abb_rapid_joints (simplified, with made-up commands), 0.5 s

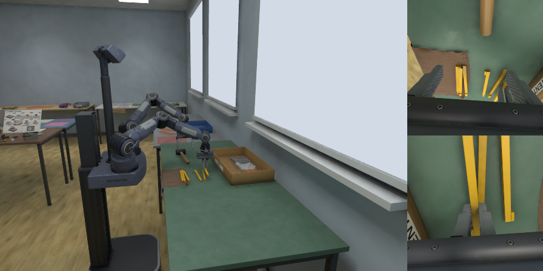R joints -48 90 -71 65 -119 -69 81, 576 -15 45, 0 0 -100, -100 2 0, 11. L joints 40 43 50 102 -37 53 -64, 464 171 141, 0 -39 -92, 100 1 -1, 100. Torso joints 596. Base. Camera 260 -1587 688, 19 95 -25, 98 -19 0
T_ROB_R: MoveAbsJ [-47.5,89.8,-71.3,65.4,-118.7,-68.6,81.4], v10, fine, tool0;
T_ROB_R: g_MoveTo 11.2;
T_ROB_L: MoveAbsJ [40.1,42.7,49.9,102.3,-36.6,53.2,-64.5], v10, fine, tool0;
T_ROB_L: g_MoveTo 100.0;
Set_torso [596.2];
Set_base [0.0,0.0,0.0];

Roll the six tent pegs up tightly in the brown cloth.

T_ROB_R: MoveAbsJ [-44.2,92.6,-71.1,60.4,-117.9,-67.7,84.9], v60, fine, tool0;
T_ROB_R: g_MoveTo 7.7;
